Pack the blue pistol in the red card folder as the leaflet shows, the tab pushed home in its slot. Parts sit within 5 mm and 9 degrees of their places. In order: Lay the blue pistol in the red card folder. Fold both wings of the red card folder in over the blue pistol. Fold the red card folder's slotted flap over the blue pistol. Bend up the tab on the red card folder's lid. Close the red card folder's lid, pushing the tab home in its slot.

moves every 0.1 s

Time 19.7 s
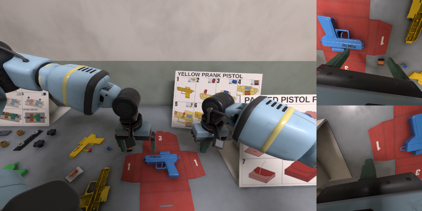C532 R549601327500600500400500494000e588544261 L484597324506600500400506503110e409515318

R500510500 L493514503499477499500
R499515500 L495521502500485500500
R499514500 L498519501500493500500
R500510500 L500512501
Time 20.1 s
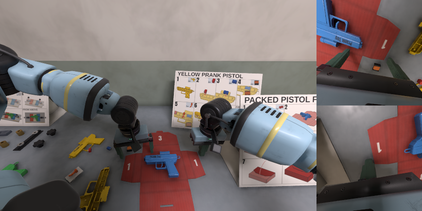C532 R549607327500600500400500494000e587547261 L482605325507600500402507483110e408517318

R500506500 L500508500
R500505500 L500506500
L500504500
R500505500500500500500
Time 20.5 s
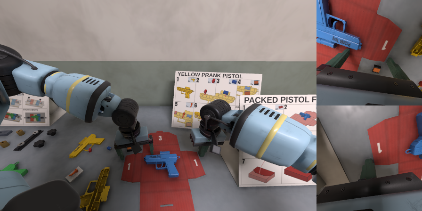C532 R549608327500600500400500494000e587548261 L482606325506600501402506483110e409518319

hold
hold
hold
R499502499500501500500 L501501502
R498500498 L502500503
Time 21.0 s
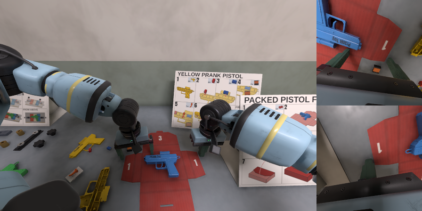C532 R549607327500600500400500495000e587548261 L482606325506600500402506483110e409518319

R497501498500501500500 L502500504
L502501502
R497502499 L502502501
R497502499 L503502500
